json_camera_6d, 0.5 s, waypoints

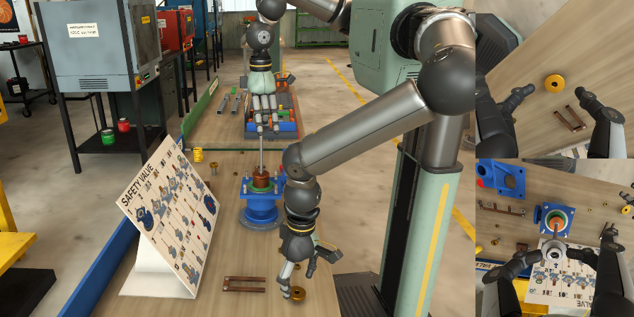R 67 -108 1045, 4 91 41, 17 40 -90, 34, tips 0 -28 129, 23 84 143, 0 24 131, -23 89 140. L 141 284 837, 4 91 41, -71 32 -63, 66, tips 0 43 145, 23 -103 129, 0 -40 146, -23 -103 129. Base. Camera 1434, -4 -91 -40
{"right": {"position": [0.067, -0.108, 1.045], "rotation": [0.985, -0.102, 0.142, 0.171, 0.399, -0.901], "gripper": 0.034, "thumb": [0.000, -0.028, 0.129], "index": [0.023, 0.084, 0.143], "middle": [0.000, 0.024, 0.131], "ring": [-0.023, 0.089, 0.140]}, "left": {"position": [0.141, 0.284, 0.837], "rotation": [0.707, 0.264, -0.657, -0.707, 0.315, -0.634], "gripper": 0.066, "thumb": [0.000, 0.043, 0.145], "index": [0.023, -0.103, 0.129], "middle": [0.000, -0.040, 0.146], "ring": [-0.023, -0.103, 0.129]}, "base": [0.000, 0.000, 0.000]}

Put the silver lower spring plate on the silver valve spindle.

{"right": {"position": [0.067, -0.041, 1.067], "rotation": [0.853, 0.397, 0.340, 0.177, 0.392, -0.903], "gripper": 0.020, "thumb": [0.000, -0.020, 0.125], "index": [0.023, 0.089, 0.140], "middle": [0.000, 0.011, 0.125], "ring": [-0.023, 0.089, 0.140]}, "left": {"position": [0.141, 0.284, 0.837], "rotation": [0.707, 0.264, -0.657, -0.706, 0.315, -0.634], "gripper": 0.065, "thumb": [0.000, 0.043, 0.145], "index": [0.023, -0.102, 0.129], "middle": [0.000, -0.040, 0.146], "ring": [-0.023, -0.103, 0.129]}, "base": [0.000, 0.000, 0.000]}
